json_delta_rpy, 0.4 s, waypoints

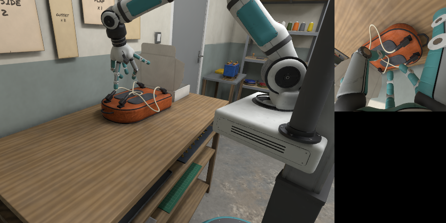R 641 219 246, 14 -33 -93, 97 23 7, 48, tips 0 -33 146, 112 -36 129, 18 26 147, -19 26 146, -113 -37 129. Base. Camera -124 715 452, 65 -65 -39, -69 -72 5

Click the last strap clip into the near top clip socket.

{"arm": {"position": {"x": -24.6, "y": -17.5, "z": 32.2}, "rotation": {"roll": 0.2, "pitch": -0.6, "yaw": -0.6}, "grip": 0.44, "thumb": {"thumb_x": 0.0, "thumb_y": -10.0, "thumb_z": 0.0}, "index": {"index_x": -0.4, "index_y": -0.3, "index_z": 0.4}, "middle": {"middle_x": 7.0, "middle_y": 9.0, "middle_z": 0.0}, "ring": {"ring_x": -6.0, "ring_y": 8.5, "ring_z": 0.0}, "little": {"little_x": 0.7, "little_y": 0.1, "little_z": 0.3}}, "base": {"forward": 0.0, "left": -0.1, "turn_left": 0.0}}
